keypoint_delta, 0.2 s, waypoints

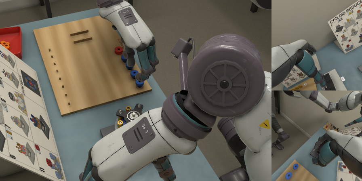R 8 591 663, 3 100 -1, 56 -3 -83, 34, tips 22 30 153, 34 85 155, 9 85 154. L -11 491 268, 0 100 0, 93 0 37, 119, tips 22 14 152, 30 -130 154, 6 -130 154. Camera 1538, 1 72 70, 100 -1 0

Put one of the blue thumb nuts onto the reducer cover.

R503522524494499493504500513t500501500i500497500m500497500 L500500500500500500500501500
